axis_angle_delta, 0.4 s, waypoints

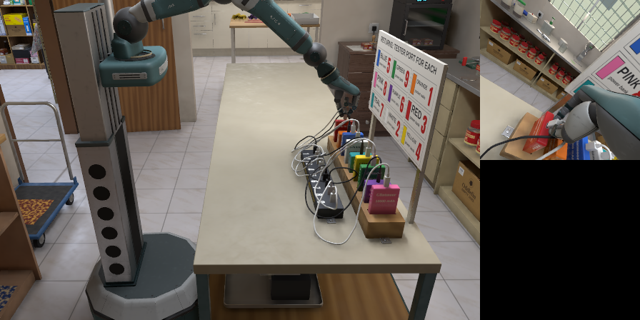R 785 -127 154, 4 3 -100, 97 -24 3, 2, tips 14 33 125, 16 56 126, 7 45 63. Base. Camera 371 -1413 639, 3 89 -45, 100 -4 -1

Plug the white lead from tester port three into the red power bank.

position: 0.0 0.4 -0.2; rotation: -0.02 0.51 -0.86 0.5; gripper: 0.0; thumb: 0.2 1.0 -0.3; index: 0.2 -1.0 -0.3; middle: 0.0 -0.1 0.1
base: 0.0 0.0 0.0
